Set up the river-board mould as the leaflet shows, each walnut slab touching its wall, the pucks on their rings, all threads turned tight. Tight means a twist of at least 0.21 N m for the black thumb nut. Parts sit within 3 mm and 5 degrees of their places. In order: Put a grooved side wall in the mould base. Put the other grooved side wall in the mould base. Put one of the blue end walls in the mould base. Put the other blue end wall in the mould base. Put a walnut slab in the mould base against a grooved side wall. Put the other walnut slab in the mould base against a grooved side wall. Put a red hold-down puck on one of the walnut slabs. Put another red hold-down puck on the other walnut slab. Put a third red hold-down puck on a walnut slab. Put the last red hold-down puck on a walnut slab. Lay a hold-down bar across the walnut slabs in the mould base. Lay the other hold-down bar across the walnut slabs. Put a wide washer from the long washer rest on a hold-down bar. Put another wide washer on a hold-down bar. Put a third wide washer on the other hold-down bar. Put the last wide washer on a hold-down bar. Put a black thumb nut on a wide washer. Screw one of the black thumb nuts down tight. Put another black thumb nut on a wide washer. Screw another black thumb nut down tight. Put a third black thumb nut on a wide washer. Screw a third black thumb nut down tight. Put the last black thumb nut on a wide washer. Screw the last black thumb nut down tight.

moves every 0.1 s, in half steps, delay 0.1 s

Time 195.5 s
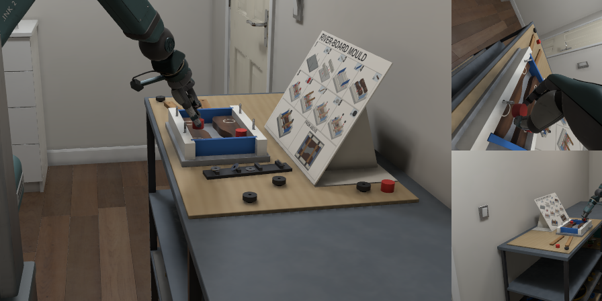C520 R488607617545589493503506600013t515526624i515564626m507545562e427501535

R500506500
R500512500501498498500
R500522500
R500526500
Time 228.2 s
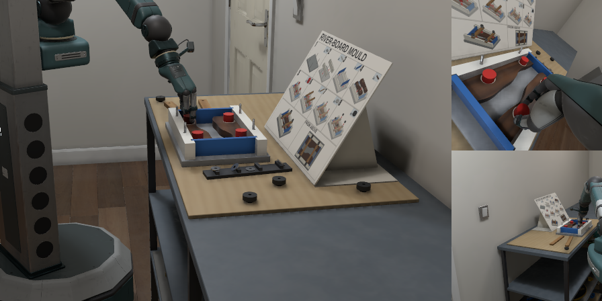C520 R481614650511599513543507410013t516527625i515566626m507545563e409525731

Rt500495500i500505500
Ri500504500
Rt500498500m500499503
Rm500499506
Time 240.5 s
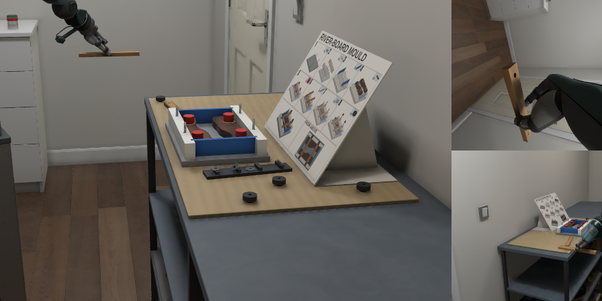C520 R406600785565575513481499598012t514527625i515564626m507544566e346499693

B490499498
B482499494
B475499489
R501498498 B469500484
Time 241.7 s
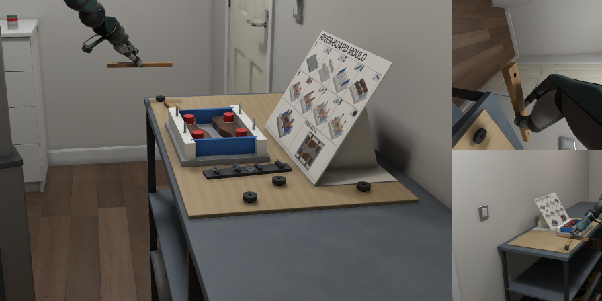C520 R440600741566575507490500599012t514527625i515564626m507544566e373499655

B428503474
B426504474
B424504474
B423504476
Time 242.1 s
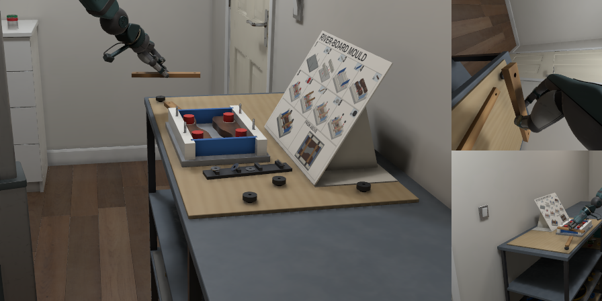C520 R463600707566575502497500600012t514527625i515564626m507544566e390499626

R498498499 B422503477
B423503478
B424503478
B425503478
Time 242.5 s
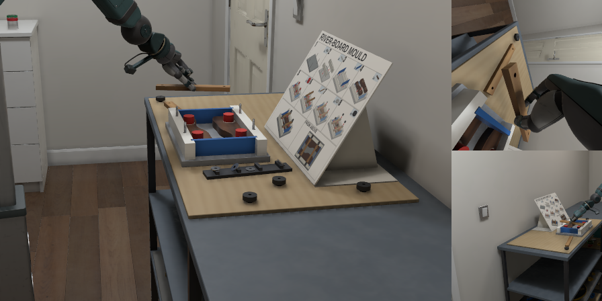C520 R484600669566575497505500600012t514527625i515564626m507544566e405499594

B426503479
B428502479
B432502480
B436502481
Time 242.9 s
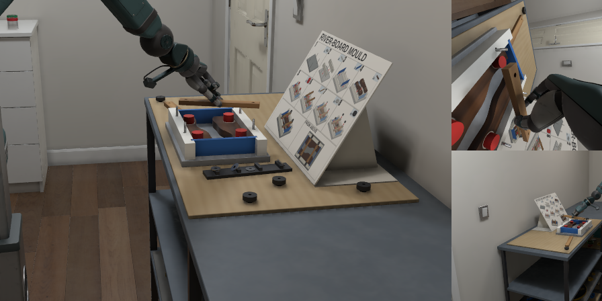C520 R502600631566575492512499599012t514527625i515564626m507544566e417499562

B439502481
R500500500 B443502484
B448501486
B453501488
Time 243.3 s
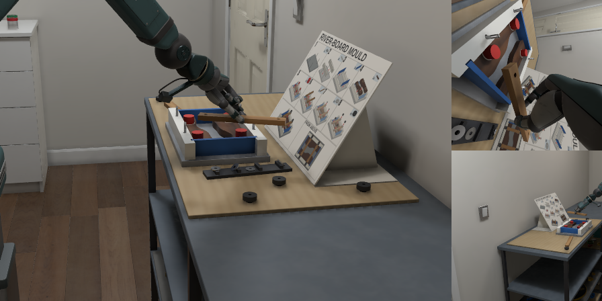C520 R514600598565575489518499598012t514527625i515564626m507544566e426499534

B459501489
Rt502506499 B465501490
B471501494
B476501496
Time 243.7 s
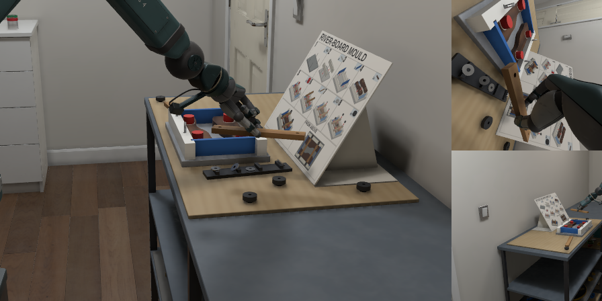C520 R522600575565575486522499598012t515527625i515564626m507544566e431499515

B483500499
B490500500
R500500502
hold
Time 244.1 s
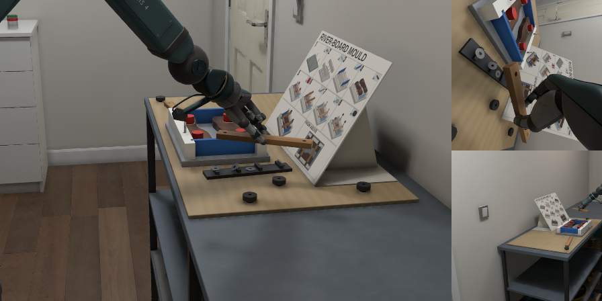C520 R524600566565575485523499597012t516527625i515564626m507544566e433499507

hold
hold
R497500530500496500500 B500500500
R493500564500490500500
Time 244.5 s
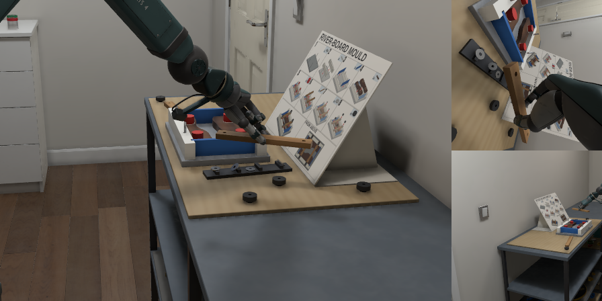C520 R524600567565575485523499597012t516527625i515564626m507544566e433499507

R488500592499486498500
R483498603499482498500
R477498610499482498500
R472498613500482498500t500507498i501493498
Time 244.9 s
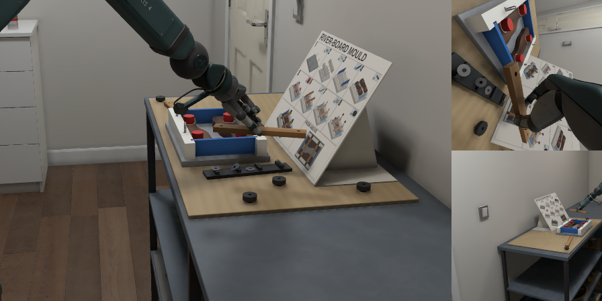C520 R522600583566574491513500599012t516527625i515564626m507544566e433504514

R468500612500482498500t499508498i501492498m500500499
R465500611500482498500t499507498i501493498
R461498608500482498500t500508498i501492497
R457498607500484498500t501507499i501493498m500500499
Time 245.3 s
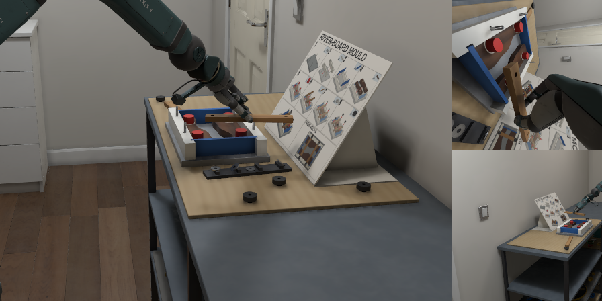C520 R516600606568573499501501600012t515527624i515564626m507544566e433511524

R453498606500484498500t501506499i501495499
R450500605499484498500t501507499i501494499
R446500602499484498500t500506499
R443498599500484498500m500500501
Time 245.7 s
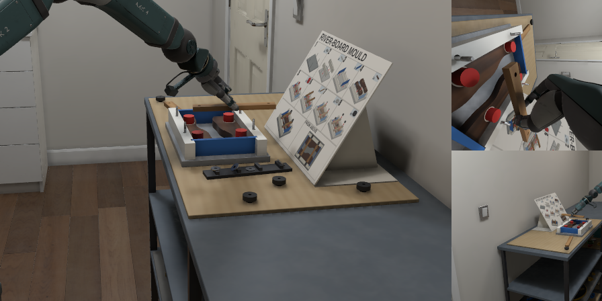C520 R508599628568573506489501599012t515527625i516564626m507544565e431519533

R441498597500484498500
R443500589500486498500
R455512565500490498500i500494498m500500501
R470520540500494498500
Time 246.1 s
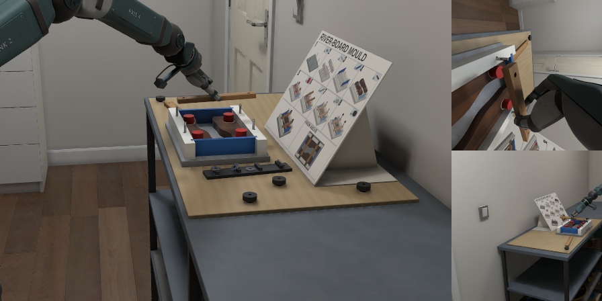C520 R497599648568572514478502598012t515527625i516564626m507544566e427529542

R485516519
hold
R498500500500500500500
R498498500
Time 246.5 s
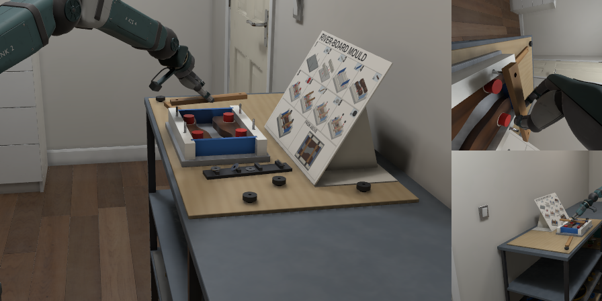C520 R493602653568572516475502597012t515527625i515564626m507544566e426534545

R500498500
hold
hold
R502500500501502502500
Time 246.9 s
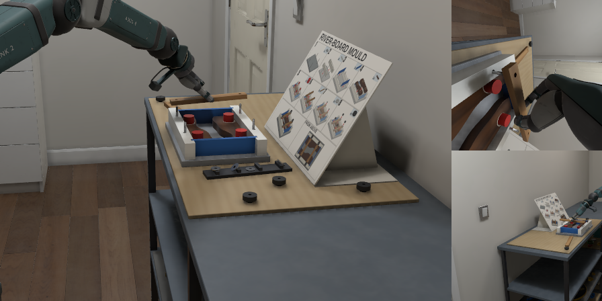C520 R493602653568572516475502597012t515527625i515564626m507544566e426534545

R502502500501504504500
R502504500501504506500
R502504500501504506500
hold
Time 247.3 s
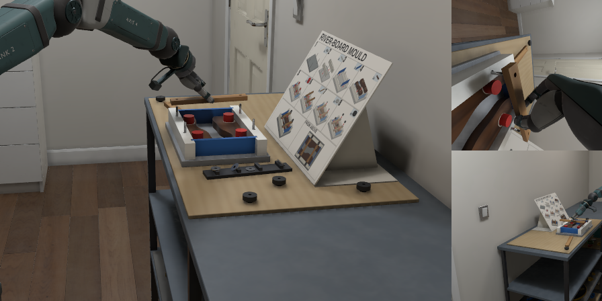C520 R493602654566573515477501597012t515527625i515564626m507544566e426535545

hold
hold
R499506498
R499512498
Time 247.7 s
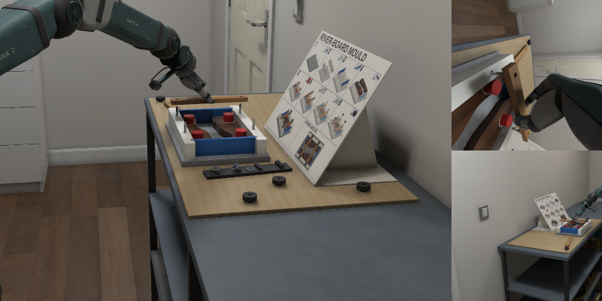C520 R493603654565574514478501598012t515527625i515564626m507544566e427535545

R500516500
R500520500
R500524500
R500524500
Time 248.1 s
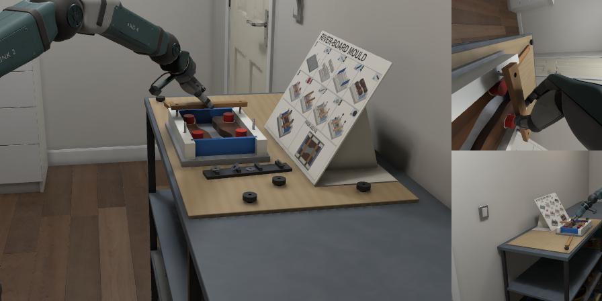C520 R493607653565574514478501598012t515527625i515564626m507544566e427537545

R500522500
R500522500
hold
R500504500
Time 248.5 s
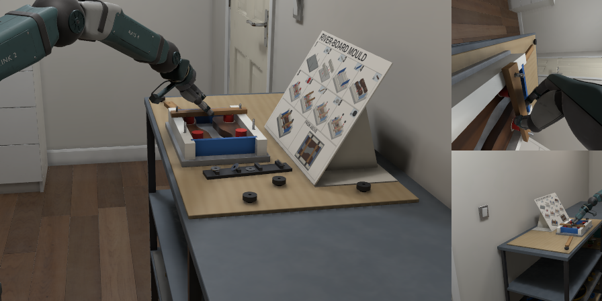C520 R493611653565574514478501598012t515527625i515564626m507544566e427539546

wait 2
Rt501504499i501496499
Rt500502500i500499500
Rt500499500i500501500
Rt500497500i500503500
Rt500495500i500505500
Rt501494500i500507500m500499503
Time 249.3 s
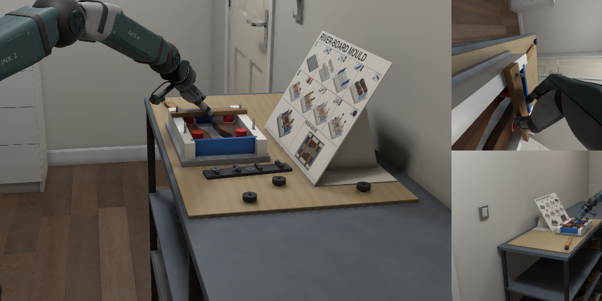C520 R493612653565574514478501598015t514525625i515566626m507544566e427539546

Rt501498500i500505500m500498504
Ri500502500m499500506
Rm499501505
hold
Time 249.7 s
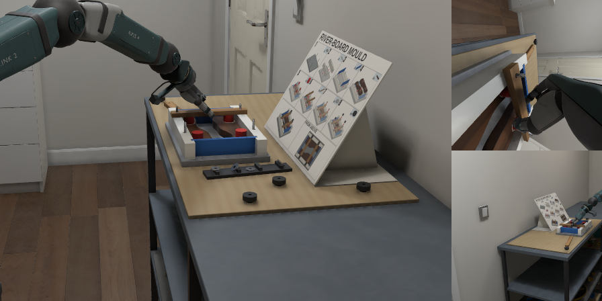C520 R493612653565574514478501598021t515522625i515572626m506543571e427539546

hold
Rm500500501
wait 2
R500496500
R498478500500502502500
R496462501503504505500
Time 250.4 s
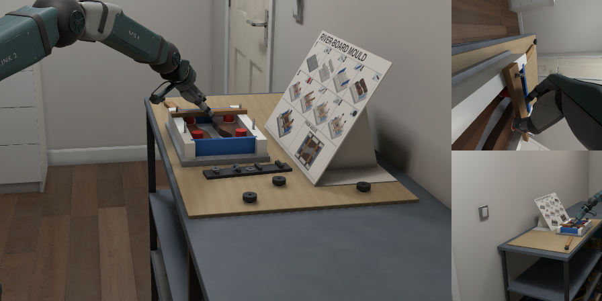C520 R493611653565574514478501598021t515522625i515572626m506543574e427539546

R491462504507510512500
R486478507509516521500
R484486508512520526500
R482488508514522526500
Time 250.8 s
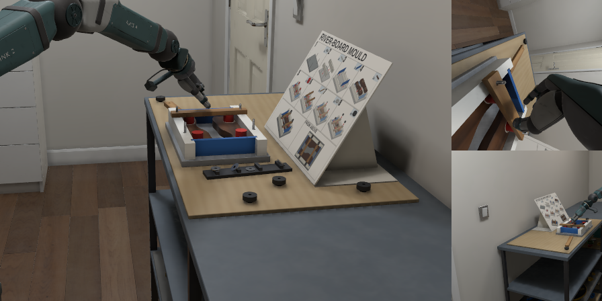C520 R491605654558580513487494599021t515522625i515572626m506543574e426536545

R482488508516522527500
R482490508514522528500
R482490508514522528500
R480490507514522528500
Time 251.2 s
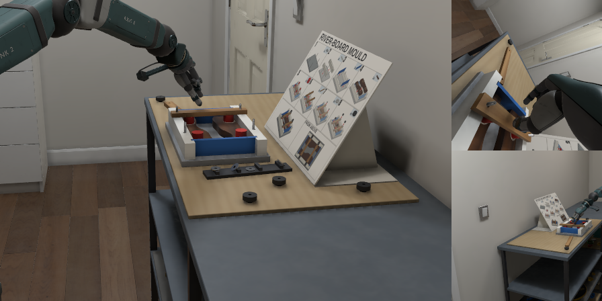C520 R486603656543589514505483598021t515522625i515572626m506543574e426535545

R480490507514522526500
R480490507514522526500
R482490506514522528500
R482492506514522528500
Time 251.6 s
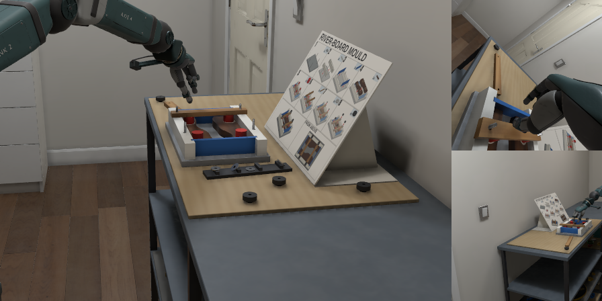C520 R482601658528595517525475594021t515522625i515572626m506543574e424533545

R480494505514522528500
R480496505514522528500
R483494504514522528500
R483496504514522528500
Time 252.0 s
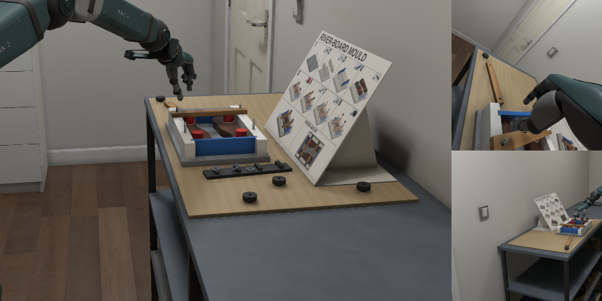C520 R477600659511596524545474585021t515522625i515572626m506543574e423531545

R481498503514522528500
R480500505514522528500
R481500503514522528500
R481500503514522528500
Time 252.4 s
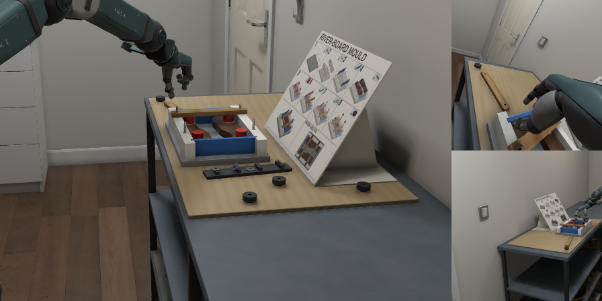C520 R473600660497594533563477574021t515522625i515572626m506543574e422529545

R479500503514522528500
R479502503512522528500
R481502503512522528500
R481502503512522528500
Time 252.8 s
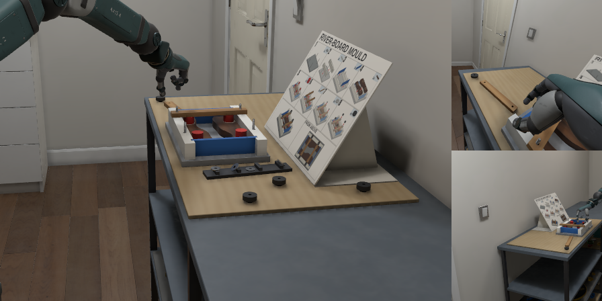C520 R469600661485590542576483563021t515522625i515572626m506543574e421527544

R481502503512522528500
R481502502512520526500
R483500502511518521500
R485500501508512516500
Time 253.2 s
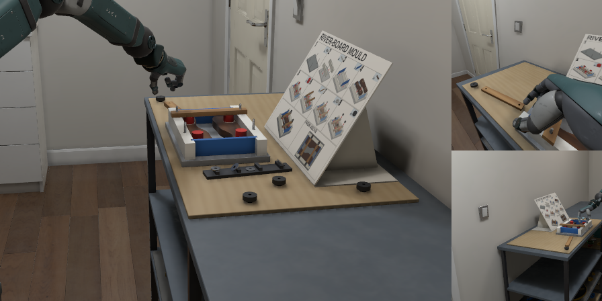C520 R464600662475581554588496548021t515522625i515572626m506543574e419526544

R491500502504506509500
R498502501
hold
hold
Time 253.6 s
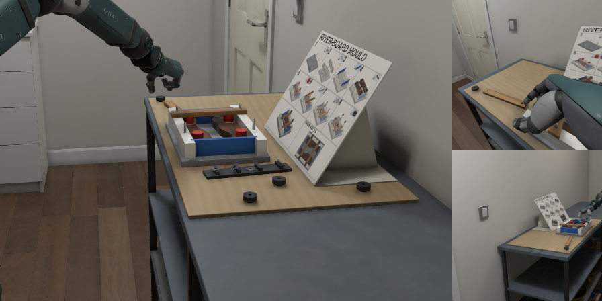C520 R462600663473578557590500544021t515522625i515572626m506543574e419525544

B501500500
B508500494
R500500500 B522500484
B538499471
